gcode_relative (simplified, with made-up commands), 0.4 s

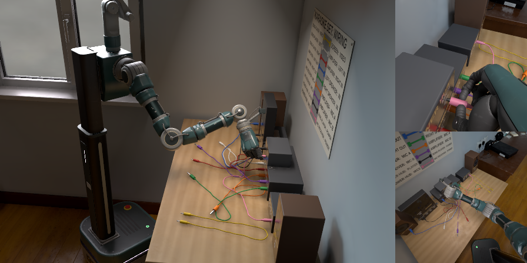R 368 -691 900, 37 -35 -86, -71 -71 -2, 0, tips 16 35 106, 19 56 109, 7 45 63, -11 43 56, -22 42 51. Base. Camera -792 -1572 1767, 59 66 -46, 76 -65 2

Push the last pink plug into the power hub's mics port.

G91 G1 X3.6 Y-0.1 Z1.1 A0.0 B0.0 C0.0 S0.0
M100 (thumb) 1.1 2.0 -1.0
M100 (index) 1.0 -1.0 -2.0
